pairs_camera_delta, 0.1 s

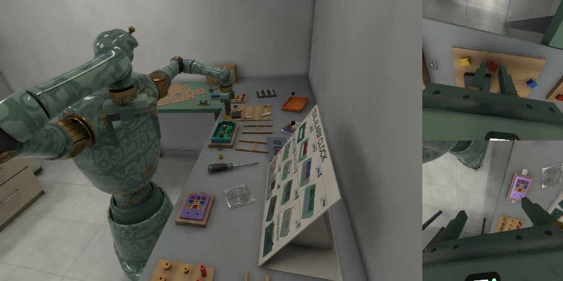R -212 -6 689, 11 85 52, 98 -19 10, 110. L 98 -172 1377, 12 84 52, 26 -54 80, 26. Base. Camera 1404, -12 -85 -51

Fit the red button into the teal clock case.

R: position x=+0 y=+0 z=+0 | L: position x=+0 y=+9 z=+6 rotation rx=+0.0 ry=+0.0 rz=+0.0 | base forward=+0 left=+0 turn_left=+0.0
